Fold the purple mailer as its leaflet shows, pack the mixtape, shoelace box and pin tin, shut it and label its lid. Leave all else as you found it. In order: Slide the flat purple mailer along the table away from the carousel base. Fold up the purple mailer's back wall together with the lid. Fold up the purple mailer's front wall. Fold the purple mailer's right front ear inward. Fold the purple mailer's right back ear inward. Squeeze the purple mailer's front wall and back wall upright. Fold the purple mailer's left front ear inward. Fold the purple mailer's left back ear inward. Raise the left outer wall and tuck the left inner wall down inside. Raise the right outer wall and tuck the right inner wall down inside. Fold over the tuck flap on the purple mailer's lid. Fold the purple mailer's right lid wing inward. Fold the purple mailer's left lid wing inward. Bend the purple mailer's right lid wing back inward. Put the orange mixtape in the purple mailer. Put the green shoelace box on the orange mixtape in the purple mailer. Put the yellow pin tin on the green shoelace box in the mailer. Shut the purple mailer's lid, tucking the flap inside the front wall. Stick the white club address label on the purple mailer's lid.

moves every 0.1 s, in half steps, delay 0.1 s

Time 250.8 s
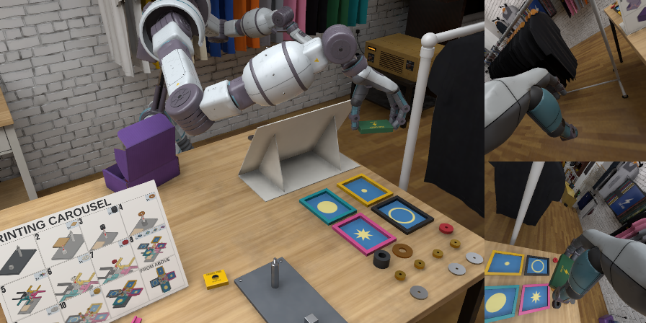C531 R587640530502599489599500514085t521504653i530609655m506609654e461635542 L573687777513599500419510557085t522494654i530389654m506389654e462666864

R501492518
hold
hold
hold
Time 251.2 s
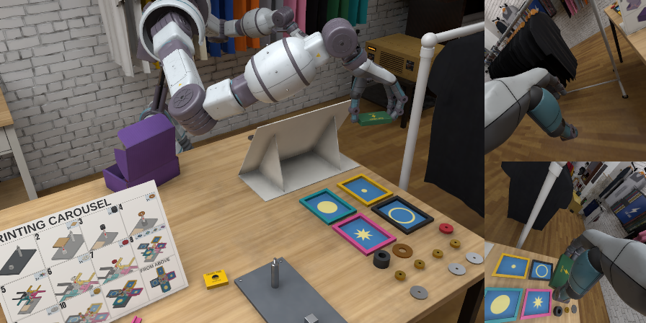C531 R587639533502599489599500517085t521504653i530609655m506609654e461635542 L573687777513599500419511558085t522494654i530389654m506389654e462666864

hold
B500500498
B498501490
B496503479
